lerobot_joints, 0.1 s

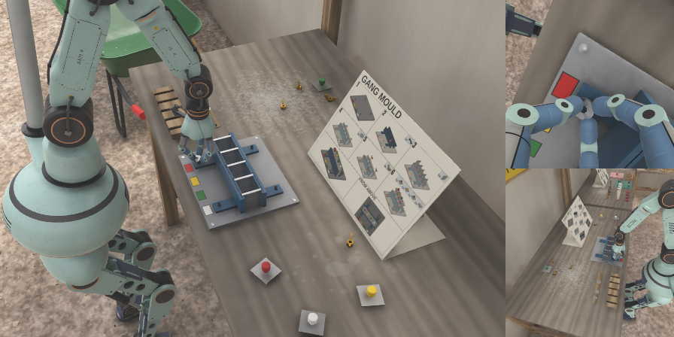R joints 16 9 137 4 29 -12, 272 -85 48, -6 1 -100, 99 -13 -6, 13, tips 0 -16 146, 11 5 145, -14 7 145. Torso joints 256. Base. Camera -124 -1120 1076, 35 62 -70, 87 -49 0
{"j1.pos": 15.9, "j2.pos": 9.0, "j3.pos": 137.2, "j4.pos": 4.0, "j5.pos": 29.0, "j6.pos": -12.0, "grip.pos": 9, "thumb_x.pos": 0.0, "thumb_y.pos": -16.4, "thumb_z.pos": 145.8, "index_x.pos": 11.3, "index_y.pos": 4.9, "index_z.pos": 144.6, "middle_x.pos": -13.7, "middle_y.pos": 6.8, "middle_z.pos": 145.3, "t1.pos": 255.6, "forward.pos": 0.0, "left.pos": 0.0, "turn_left.pos": 0.0}

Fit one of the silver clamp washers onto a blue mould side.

{"j1.pos": 15.3, "j2.pos": 12.0, "j3.pos": 132.9, "j4.pos": 1.7, "j5.pos": 35.1, "j6.pos": -9.4, "grip.pos": 0, "thumb_x.pos": 0.0, "thumb_y.pos": -10.2, "thumb_z.pos": 142.9, "index_x.pos": 10.3, "index_y.pos": 2.5, "index_z.pos": 143.6, "middle_x.pos": -12.3, "middle_y.pos": 3.7, "middle_z.pos": 144.4, "t1.pos": 255.6, "forward.pos": 0.0, "left.pos": 0.0, "turn_left.pos": 0.0}
